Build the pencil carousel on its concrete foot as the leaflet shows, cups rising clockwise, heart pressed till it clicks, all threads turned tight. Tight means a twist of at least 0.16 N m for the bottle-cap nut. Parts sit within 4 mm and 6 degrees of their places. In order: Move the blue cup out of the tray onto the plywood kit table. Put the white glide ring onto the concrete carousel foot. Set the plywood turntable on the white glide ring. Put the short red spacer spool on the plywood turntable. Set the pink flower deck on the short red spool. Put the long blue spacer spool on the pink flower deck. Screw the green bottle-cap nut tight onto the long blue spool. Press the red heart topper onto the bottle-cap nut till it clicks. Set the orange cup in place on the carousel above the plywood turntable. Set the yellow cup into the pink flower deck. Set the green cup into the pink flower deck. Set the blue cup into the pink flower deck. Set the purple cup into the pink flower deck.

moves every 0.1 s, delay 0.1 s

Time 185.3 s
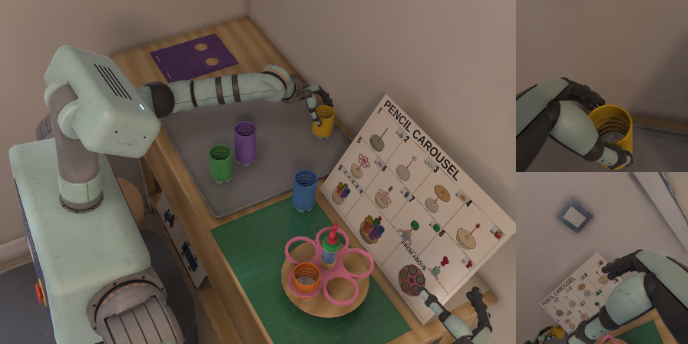C549 R574689352478507597591537518081t513490603i518589604m503590605e502713278 L547761527552582476458500409066t513500605i518421606m504420605e440733508

Li500499500
Lt500498500i500504500m500503500
L499499500t500496500m500505500
Lt500496500i500505500
L499499499t500496500i500505500m500505500
Lt500496500m500505500
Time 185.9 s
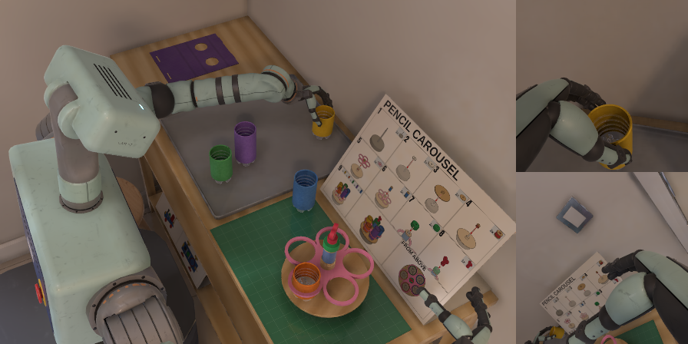C549 R574689352478507597591537518081t513490603i518589604m503590605e502713278 L547761527552582476458500409060t513497605i518425605m504425605e440733508

Lt500496500i500503500
Li500502500m500501500
Lt500496500i500503500m500501500
hold
Lt500496500i500503500m500502500
Li500503500
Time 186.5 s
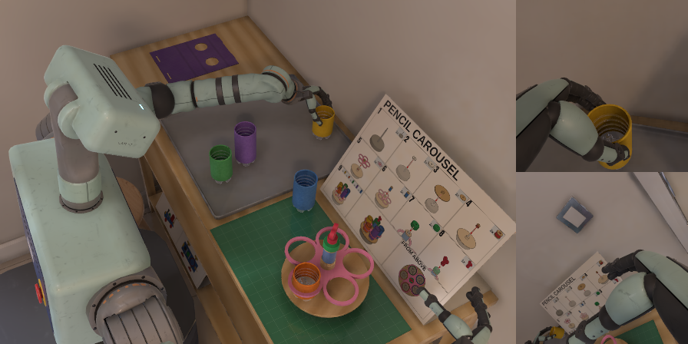C549 R574689352478507597591537518081t513490603i518589604m503590605e502713278 L547761527552582476458500409051t513493605i518430605m504429605e440733508

Lm500502500
Lt500496500i500503500
L499498500m500502500
L498493498499501500500
L498486494499502500500
L497479486500503500500
L495474477500505500500
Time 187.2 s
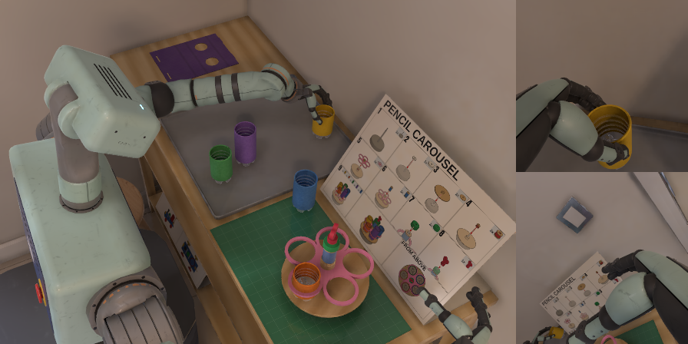C549 R574689353478507597591537518081t513490603i518589604m503590605e502713278 L547758525551582475456499410051t513493605i518431605m504430605e440732509

L494470469500508500500t500497500
L494468463500509500500t500498500i500501500
L494469460500510500500
L494471458500510500500t500499500
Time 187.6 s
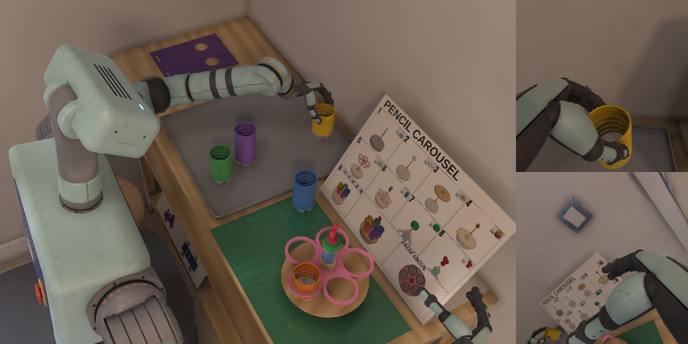C549 R574689352478507597591537518081t513490603i518589604m503590605e502713278 L545745511548582469446500416050t513493605i518431605m504430605e439729511

L495473457500511500500
L496475455499511500500
L496478453499510500500e511491498
L496482452500510500500
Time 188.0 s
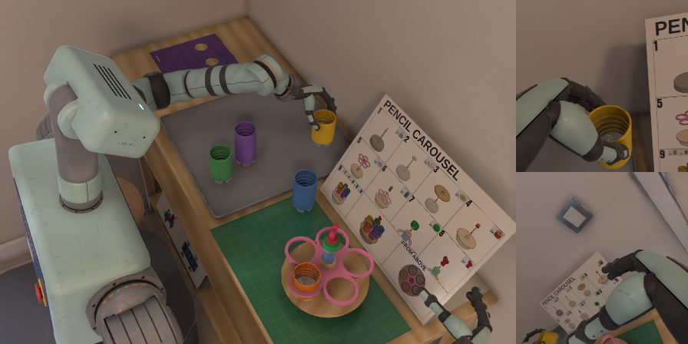C549 R574689352478507597591537518081t513490603i518589604m503590605e502713278 L543735494544582463435500424050t513493605i518431605m504430605e441727511

L497487452500511500500
L498490451499510500500
L497494450499510500500
L496497450499510500500
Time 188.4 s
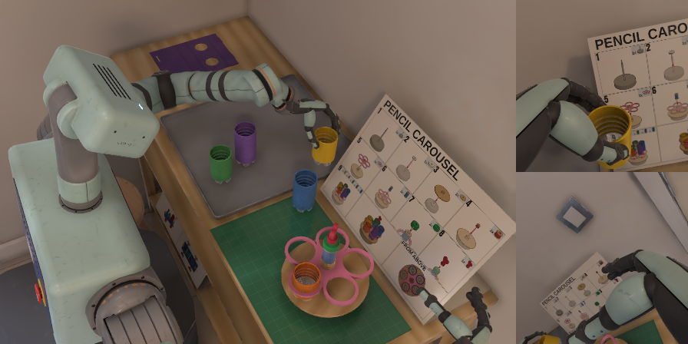C549 R574689352478507597591537518081t513490603i518589604m503590605e502713278 L542729472538582457425500434050t513493605i518431605m504430606e447725508

L494499451500509500500
L491500451500509500500
L488500451499509500500
L486501452499509500500
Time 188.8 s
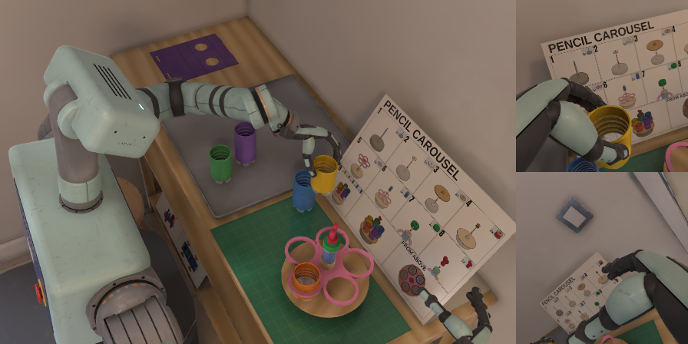C549 R574689352478507597591537518081t513490603i518589604m503590605e502713278 L539730449531582452416500445050t513493605i518431605m504430606e455726502

L484502453500509500500
L483502454500509500500
L483502459500509500500m499500500
L484504465499507500500
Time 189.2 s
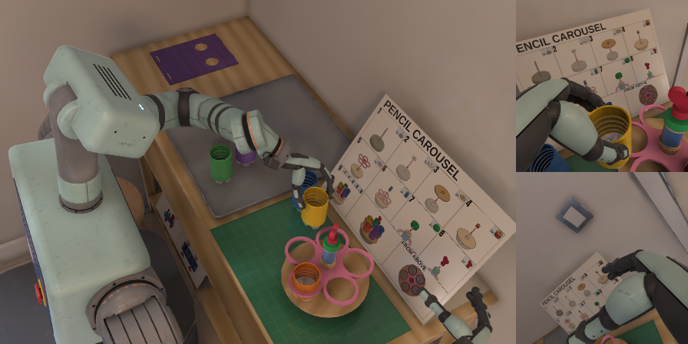C549 R574689352478507597591537518081t513490603i518589604m503590605e502712278 L531731426524582448409500459050t513493605i518431605m504430606e462728494

L488506476499505500500
L493506486500503500500
L496504494m501500500
hold
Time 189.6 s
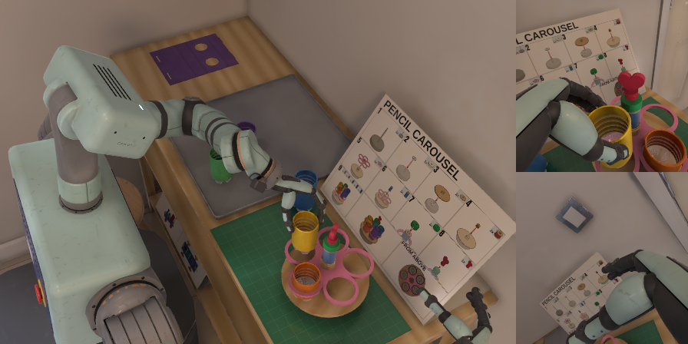C549 R574689352478507597591537518081t513490603i518589604m503590605e502712278 L527734416520582447406500465050t513493605i518431605m503430606e463730491

hold
hold
hold
hold
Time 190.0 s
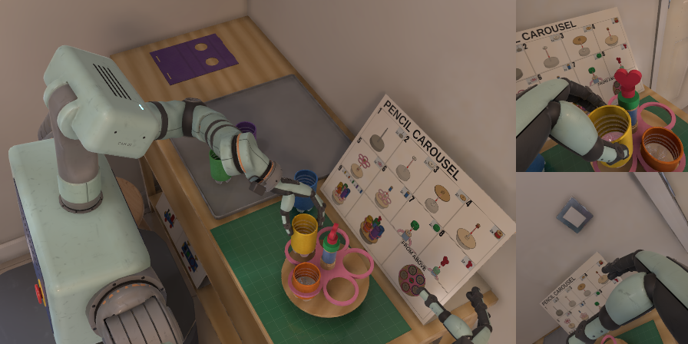C549 R574689352478507597591537518081t513490603i518589604m503590605e502712278 L527734416520582447406500465050t513493605i518431605m504430606e463730491

L498498501
hold
hold
L499499501
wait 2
L499499500501500501500
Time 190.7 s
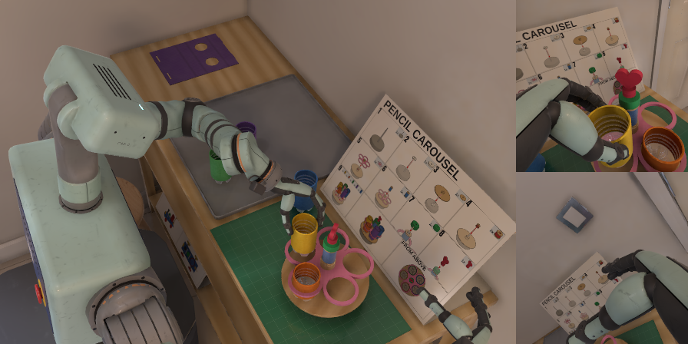C549 R574689352478507597591537518081t513490603i518589604m503590605e502712278 L527734416520582447406500465050t513493605i518431605m504430606e463730491

L499501500502500502500
L499504500502500502500
L499505500502500502500
L498506500
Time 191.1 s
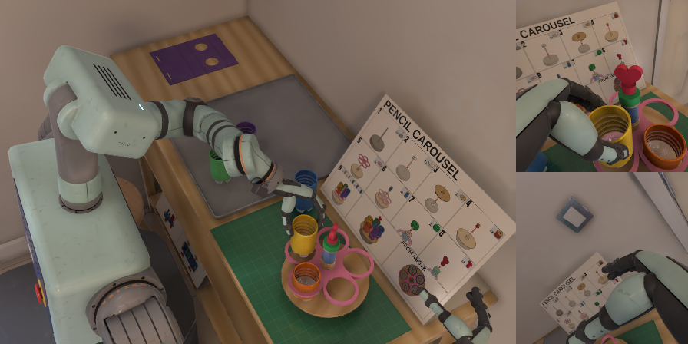C549 R574689352478507597591537518081t513490603i518589604m503590605e502712278 L527736416518584449406498465050t513493605i518431605m504430606e464730490

L498508500
L499511500
L499514500
L498516500
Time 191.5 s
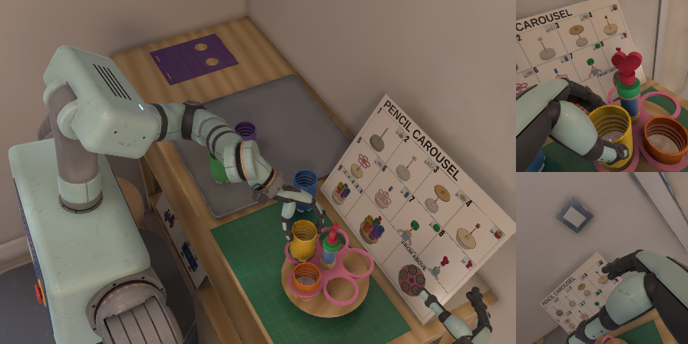C549 R574689352478507597591537518081t513490603i518589604m503590605e502712278 L527742416517584449406498465050t513493605i518431605m504430606e462733490

L498517501
L499514501
L499511500
hold
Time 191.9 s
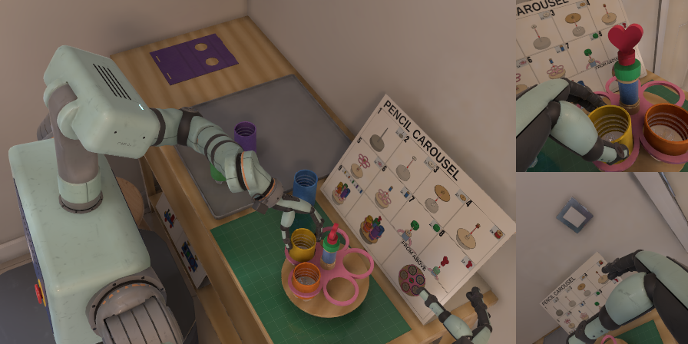C549 R574689352478507597591537518081t513490603i518589604m503590605e502712278 L527748416517584449406498465050t513493605i518431605m504430606e460737490

L498500500
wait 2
L499498501t500499500
Lt500499500
L499498500t500501500i500499500m500499500
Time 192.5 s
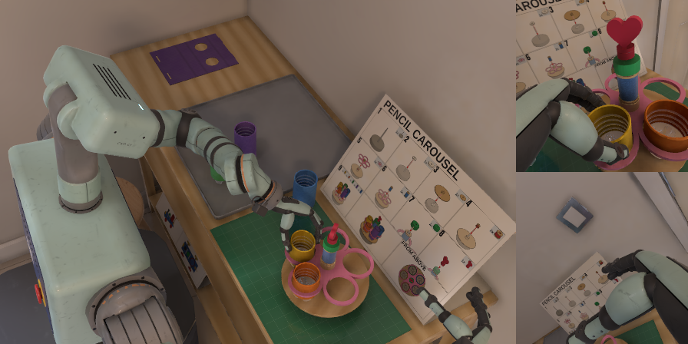C549 R574689352478507597591537518081t513490603i518589604m503590605e502712278 L527749416517584449406498465050t513493605i518431605m504430606e459738490

Lt500502500i500498500m500498500
Lt500503500i500497500m500497500
L498497501t500503500i500497500m500497500
L498495502t500506500i500493500m500493500
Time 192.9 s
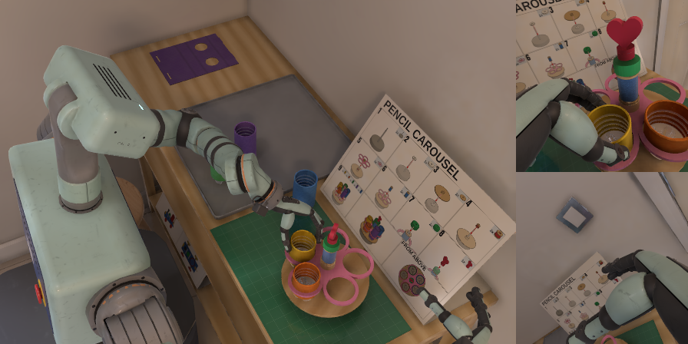C549 R574689352478507597591537518081t513490603i518589604m503590605e502712278 L527749416517584449406498465055t513495605i518428605m504428606e459737490

L497493504t500508500i500490500m500491500
L495486509
L493478515500501500500
L489471522501502500500
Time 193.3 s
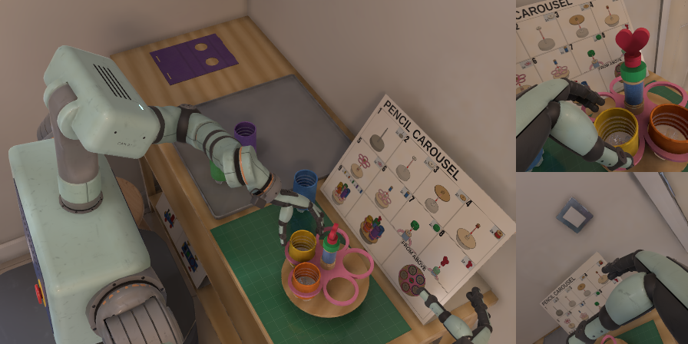C549 R574689352478507597591537518081t513490603i518589604m503590605e502712278 L526743420517584449406498465071t512503605i518419605m504419606e459734493

L485467529501503500500
L481469534502505501500
L477474538504507501500
L473483541505509501500e467485530
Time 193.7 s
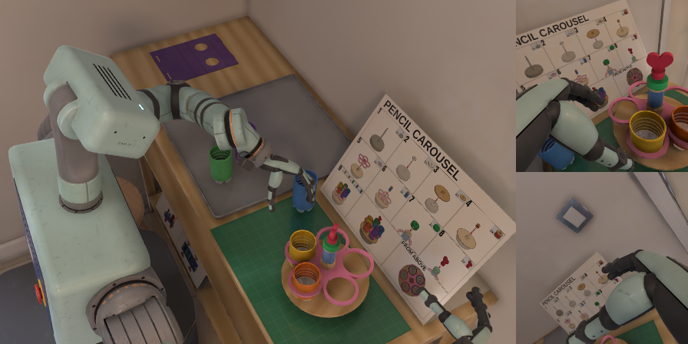C549 R574689352478507597591537518081t513490603i518589604m503590605e502713278 L518731434513586451404499472072t512503605i518419605m504419606e451724506

L471491543506510502500e460492527
L471497544507510502500e457494523
L471500544507510502500e454495520
L472503544506508501500
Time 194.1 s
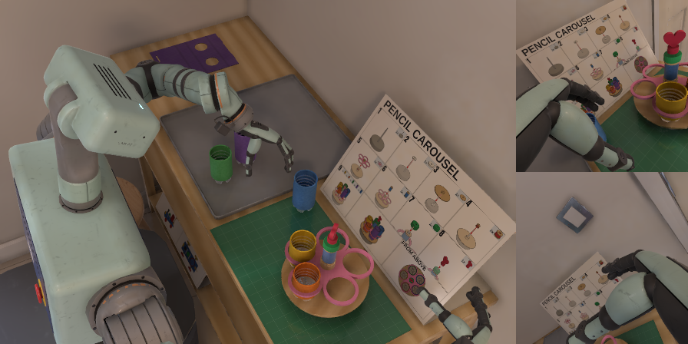C549 R574689352478507597591537518081t513490603i518589604m503590605e502713278 L506729454505591458401499486072t512503605i518419605m504419605e432721517

L472505544506506501500
L471508543507505501500
L470511542508504501500e450498505
L469514541507503501500e451501500
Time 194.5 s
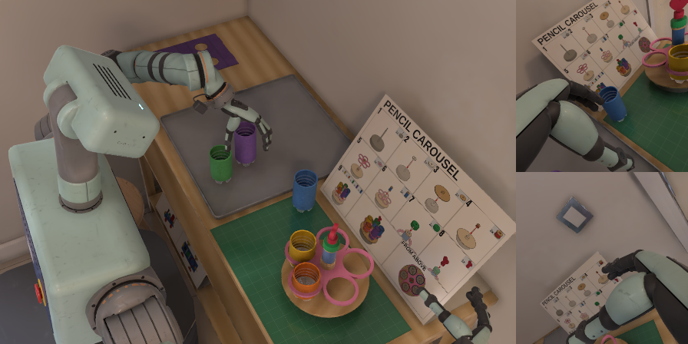C549 R574689352478507597591537518081t513490603i518589604m503590605e502713278 L495732471502594466400500494072t512503605i518419605m504419605e416719521

L469517538507501501500e453502496
L472519532507500501500e459504494
L475520526506499500500
L483519517504499500500
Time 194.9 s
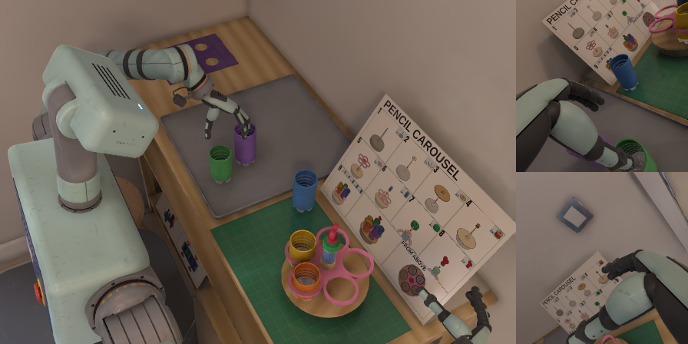C549 R574689353478507597591537518081t513490603i518589604m503590605e502713278 L482741488502597476400500495072t512503605i518419605m504419605e391721519

L491515507502499501500
L496508502
L498502500
hold
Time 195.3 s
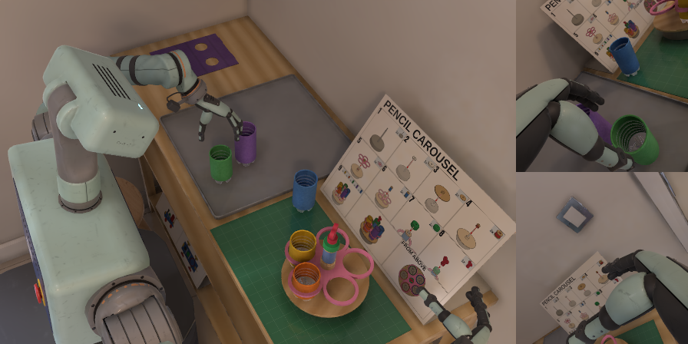C549 R574689353478507597591537518081t513490603i518589604m503590605e502713278 L480746490501598478400500494072t512503605i518419605m504419605e388723517

hold
hold
L499507498501500499500t500497500i500502500m500502500
L500515496t500496501m500501500
L500520495t500498500m500502500
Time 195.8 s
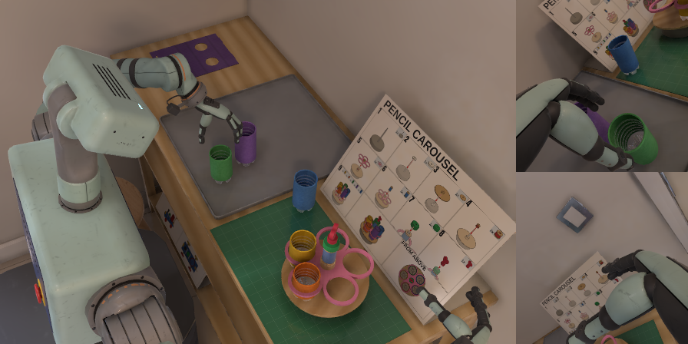C549 R574689353478507597591537518081t513490603i518589604m503590605e502713278 L480748489502598479400500494070t513502605i518420605m504419605e387724517

L499522495t500497500i500502500e501521491
L499518496t500497500
L499512497t500501500i500501500
L499505498t500502500i500499500
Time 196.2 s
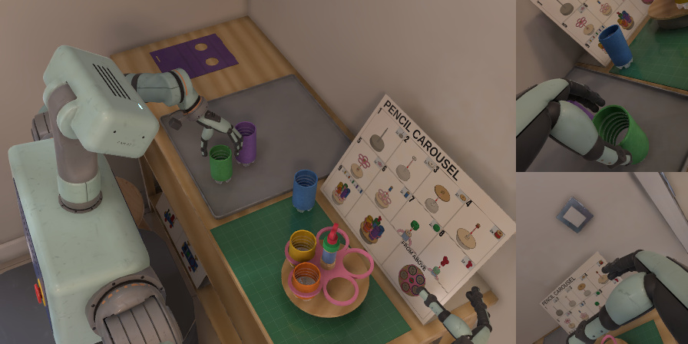C549 R574689353478507597591537518081t513490603i518589604m503590605e502713278 L480757487502598479400500494065t513499605i518422605m504421605e387732514

L499501499i500499500
L499499500
hold
Lt500499500i500502500m500502500
L499499500t500493500i500505500m500505500
L499500500t500491500
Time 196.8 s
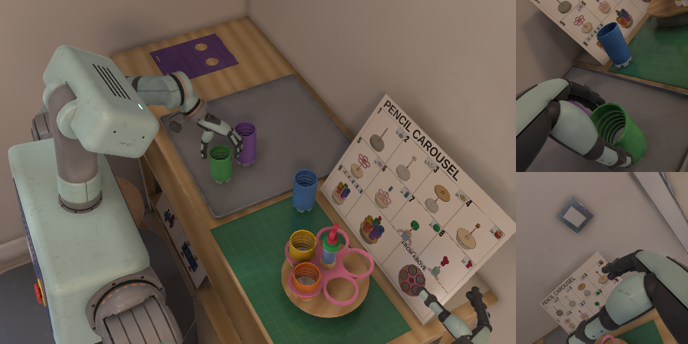C549 R574689353478507597591537518081t513490603i518589604m503590605e502713278 L480758487502598479400500494066t513500605i518422605m504422605e387733513

Lt500497500i500505500m500505500
Lt500497500i500505500m500505500
Lt500501500i500501500m500501500
Lt500497500i500501500m500500499
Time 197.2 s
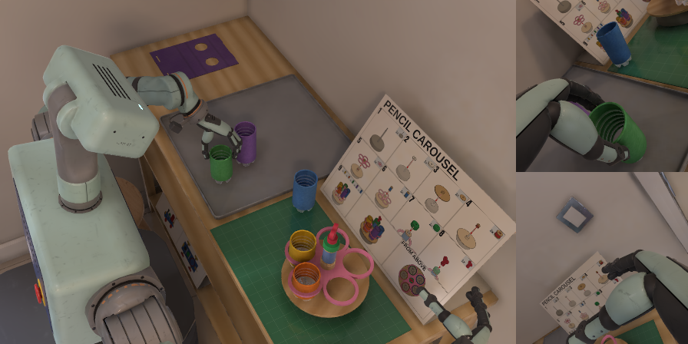C549 R574689353478507597591537518081t513490603i518589604m503590605e502713278 L480758487502598479400500494054t513494605i518428605m504428606e387733513

Li500501500
Lt500496500m500501500
Li500502500
hold
Li500503500
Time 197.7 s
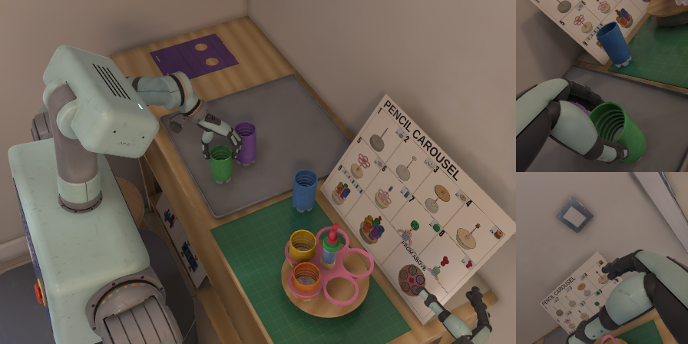C549 R574689353478507597591537518081t513490603i518589604m503590605e502713278 L480758487502598479400500494051t512492605i518429605m504428605e387733513

Lm500501500
Lt500497500
Lm500501500
hold
L499499499m500501500
hold
L499499500
Lt501497500m500501500
Li500502500
L500496499
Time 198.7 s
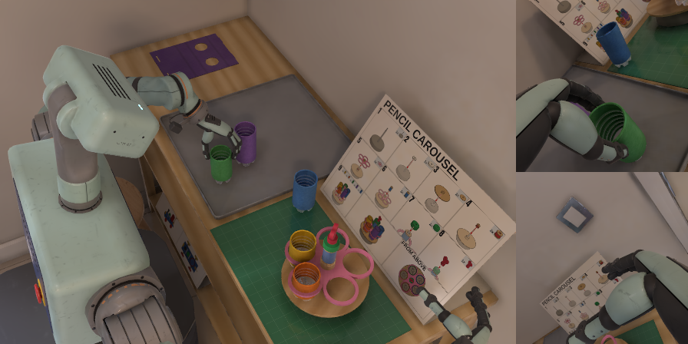C549 R574689353478507597591537518081t513490603i518589604m503590605e502713278 L480758487502598479400500494051t513492605i518429605m504428605e387734513

L502490498i500503500m500501500
L508483494500501500500t500497500
L516476489
L523471484500502500500m500501500
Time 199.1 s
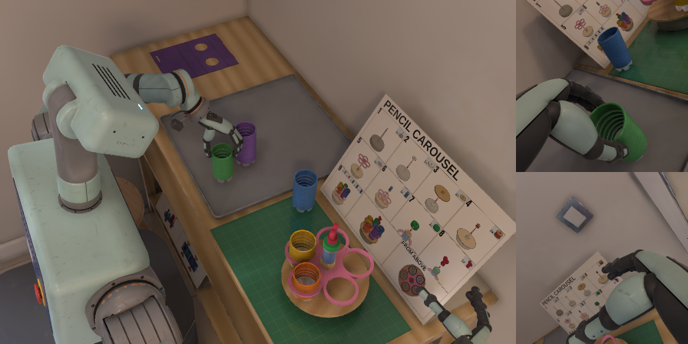C549 R574689353478507597591537518081t513490603i518589604m503590605e502713278 L482755485501598479400500495050t513492605i518430605m504429605e390731515

L529469479500503500500e549490510
L533470476500503499500e555492506
L534471474500503499500t500497500e556491502
L534472472499503499500t500496500m500501500e556490497
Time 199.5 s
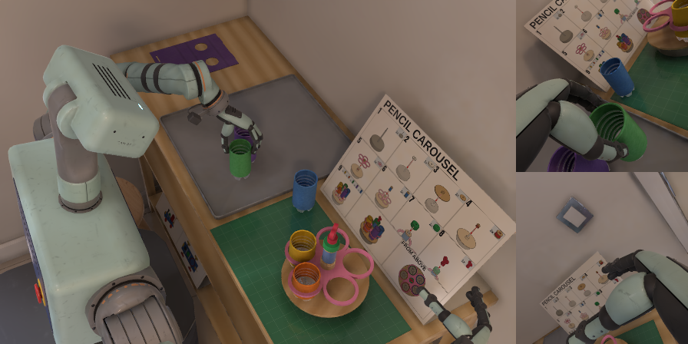C549 R574689353478507597591537518081t513490603i518589604m503590605e502713278 L495742477500598479400500498049t513492605i518430605m504429605e411726519

L535474471499503499500t500497500e556489492
L534477470500504500500t499498500i500501500e554490488
L534478468500504499500t499499500
L534481466500504499500
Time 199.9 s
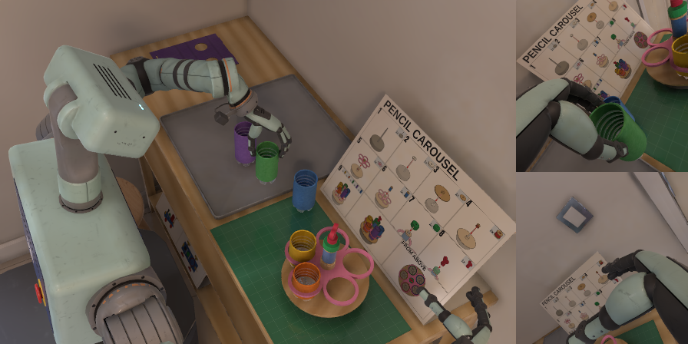C549 R574689353478507597591537518081t513490603i518589604m503590605e502713278 L510732464499598479400499503049t513491605i518430605m504430605e435720516

L534484465499504499500
L533486464499504499500t500500499e543495473
L532490463500503499500e541497469
L531495461500502499500t501500500
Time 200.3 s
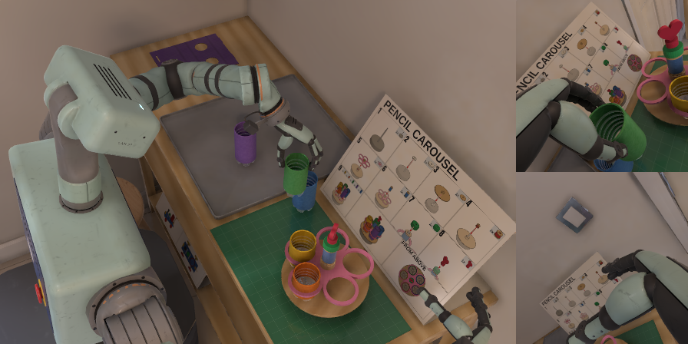C549 R574689352478507597591537518081t513490603i518589604m503590605e502713278 L526725448497598479400499510049t512491605i518430605m504430605e456715506

L530500460i501500500
L526506462
L521511466499499498500t500498500i500501500
L515514475
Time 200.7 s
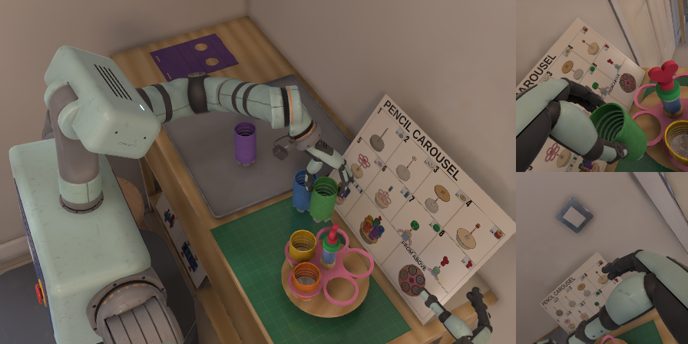C549 R574689352478507597591537518081t513490603i518589604m503590605e502713278 L540726428497598480401499511050t513492605i518430605m504430605e472714488

L508514486499499499500
L503510494t500499500
L500504498
hold
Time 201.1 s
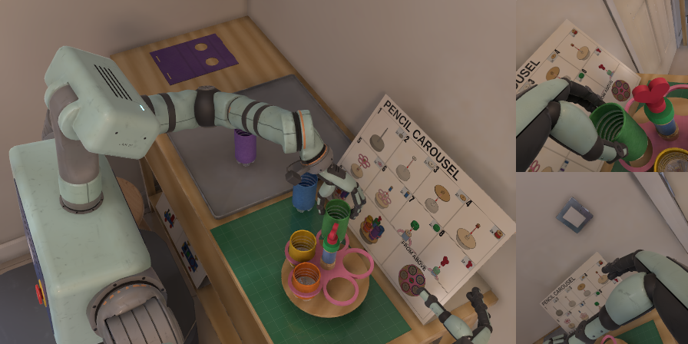C549 R574689352478507597591537518081t513490603i518589604m503590605e502713278 L544731422498598479401500510049t513491605i518430605m504430605e474716484

hold
hold
L498500501502500499500
L498503501503500498500
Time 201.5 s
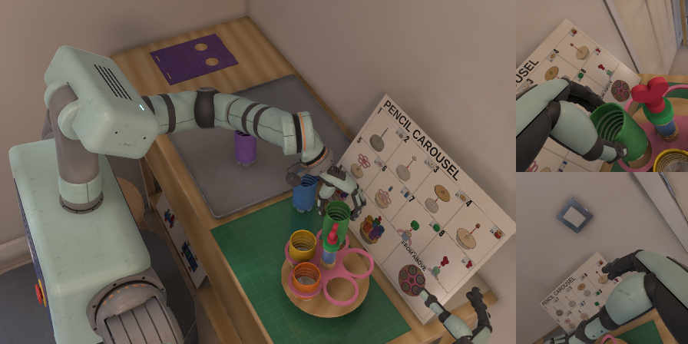C549 R574689352478507597591537518081t513490603i518589604m503590605e502713278 L544732422498598480401500510049t513491605i518430605m504430605e474716484

L498505501
L498507500501500500500
L498510500
L499513500
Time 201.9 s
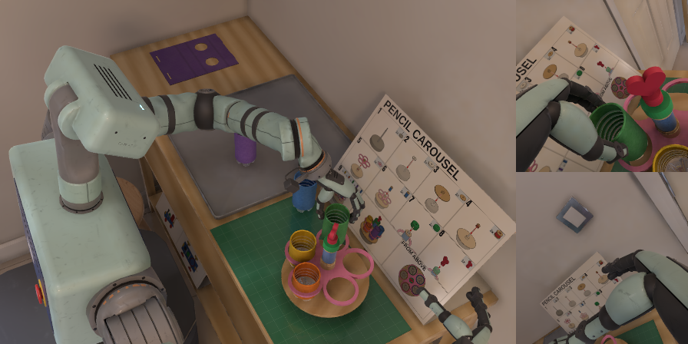C549 R574689352478507597591537518081t513490603i518589604m503590605e502713278 L544735422499598482401501510049t513491605i518430605m504430605e473718484

L499517501
L498519501
L498517500
L498514500
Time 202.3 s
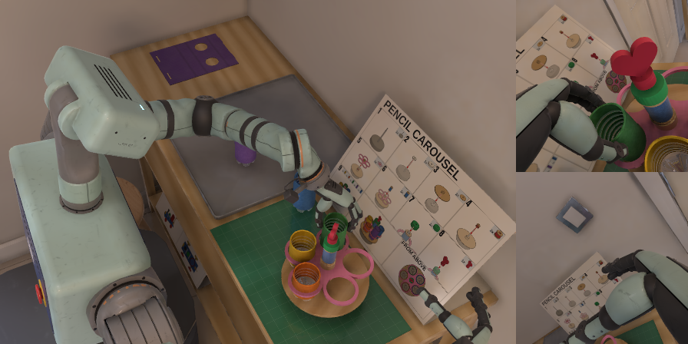C549 R574689352478507597591537518081t513490603i518589604m503590605e502713278 L544744422499598482401501510049t513491605i518430605m504430605e471724484

L499507500
hold
hold
L498499501
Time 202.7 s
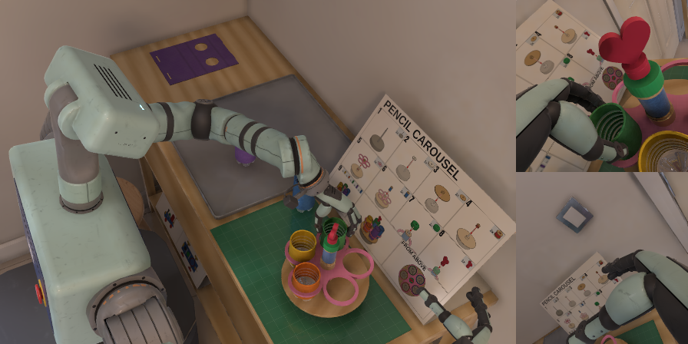C549 R574689352478507597591537518081t513490603i518589604m503590605e502713278 L544747422499598482401501510049t513491605i518430605m504430605e471725484

hold
L498498501t500499500i500501500
L499497500t500501500i500499500m500499500
L499497500t500502500i500498500m500498500
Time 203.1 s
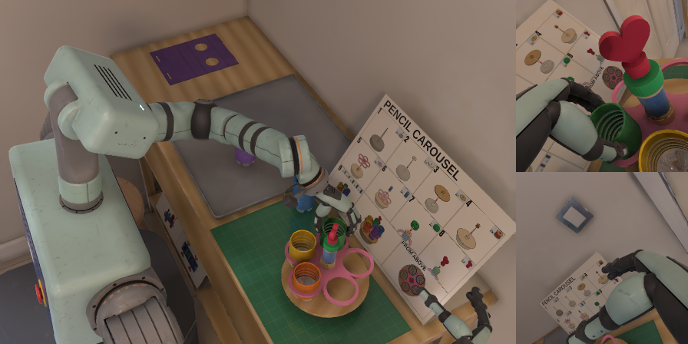C549 R574689352478507597591537518081t513490603i518589604m503590605e502713278 L544746422499598482401501510049t513492605i518430605m504430605e471725484

Lt500503500i500497500m500497500
Lt500503500i500497500m500497500
L498498501t500506500i500494500m500494500
L498494504500499499500t500509500i500491500m500491500
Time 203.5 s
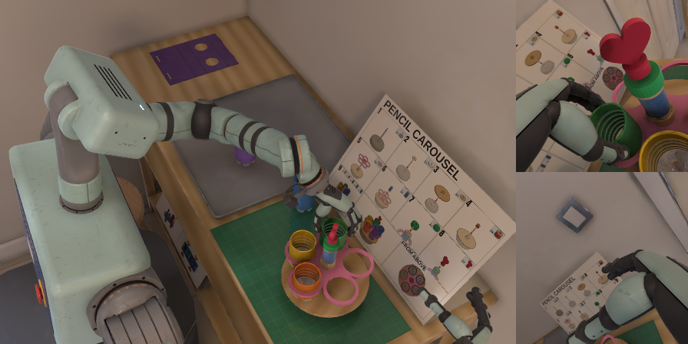C549 R574689352478507597591537518081t513490603i518589604m503590605e502713278 L544746422499598482401501510055t513494605i518427605m504427605e471725484

L498490509499498500500
L496490520498496500500e493501509
L493493531497493500500
L490499540495489500500
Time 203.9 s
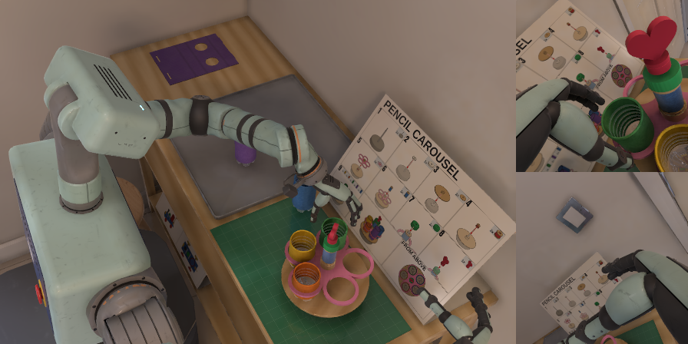C549 R574689352478506597591537518081t513490603i518589604m503590605e502712278 L543743429500598480400502505071t513503605i518419606m504419605e469725487

L487503545493487500500
L484505545493486500500
L482505544493485500500
L481501543494485499500
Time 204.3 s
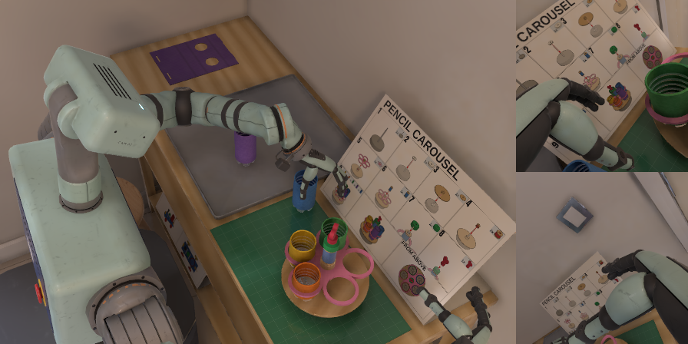C549 R574689353478507597591537518081t513490603i518589604m503590605e502713278 L537745450506595470402501482072t512503605i518419605m504419605e454729501

L481496542495485499500
L484493537496487499500
L487493530497489499500
L491497520498493500500
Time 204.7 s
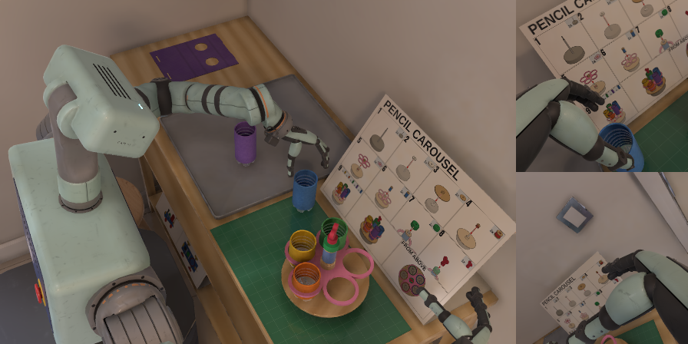C549 R574689352478507597591537518081t513490603i518589604m503590605e502713278 L531743466515593465407501462072t512503605i518419605m504419605e442729509

L495501511499496500500
L498502505
L499500501500499500500
hold
